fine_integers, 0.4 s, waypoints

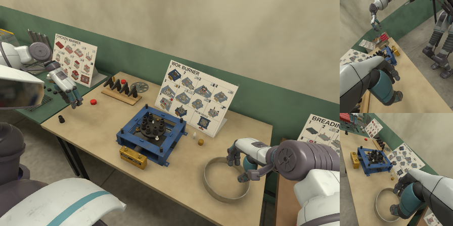R 504 -430 240, 0 0 -100, 81 58 0, 36, tips 21 30 153, 33 87 155, 9 86 154. L 524 386 153, 1 0 -100, 0 100 0, 34, tips 22 -31 153, 34 -85 155, 9 -85 154. Base. Camera 102 -351 768, 67 30 -68, 46 -88 6
50439,-42975,24007,-14350,-27927,25,3622,2129,2967,15320,3337,8662,15494,869,8596,15425,52420,38559,15259,20,31343,-60,3378,2166,-3094,15318,3372,-8518,15453,928,-8505,15440,0,0,0

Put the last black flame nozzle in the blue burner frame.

50460,-42983,24003,-14350,-27925,60,3657,2147,2931,15324,3335,8695,15460,870,8637,15432,48325,47424,7734,13,31398,2,3436,2180,-3068,15321,3374,-8512,15455,927,-8570,15491,-2,6,-3
